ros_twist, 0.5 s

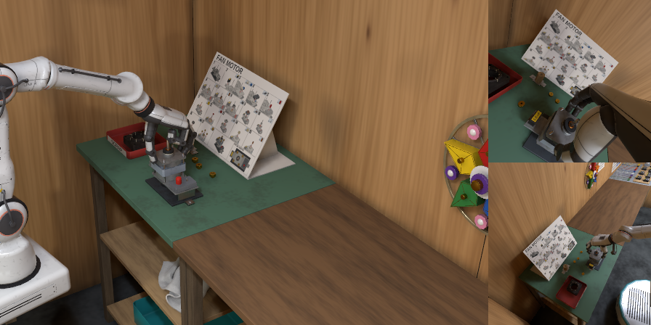R 627 14 116, 2 -1 -100, 99 -16 3, 77, tips 21 15 177, 34 114 178, 9 114 178, -14 61 79, -31 59 72. Camera -601 -1577 1217, 61 62 -49, 72 -69 2

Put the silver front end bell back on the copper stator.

twist: {linear: {x: 0.001, y: -0.001, z: 0.014}, angular: {x: 0.00, y: 0.00, z: 0.00}}
gripper: {position: 0.086}
thumb: {thumb_x: 0.000, thumb_y: -0.031, thumb_z: 0.000}
index: {index_x: 0.000, index_y: 0.020, index_z: 0.000}
middle: {middle_x: 0.000, middle_y: 0.023, middle_z: 0.001}
ring: {ring_x: 0.000, ring_y: -0.002, ring_z: 0.005}
little: {little_x: 0.000, little_y: -0.002, little_z: 0.003}
